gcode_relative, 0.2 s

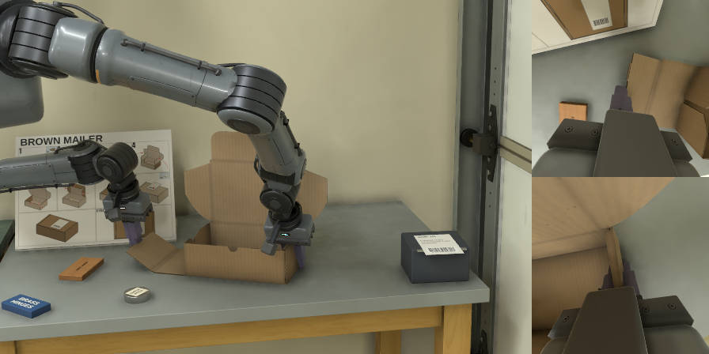R 565 -271 843, 43 24 -87, 49 -87 0, 13. L 365 41 862, 25 15 -96, 49 -87 -1, 0. Base. Camera -609 -1456 1471, 66 71 -26, 73 -68 -3

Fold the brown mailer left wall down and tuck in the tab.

T1 G91 G1 X0.0 Y0.0 Z0.0 A0.0 B0.0 C0.0 S0.2
T2 G91 G1 X7.9 Y-14.0 Z15.7 A0.0 B0.0 C0.0 S1.3
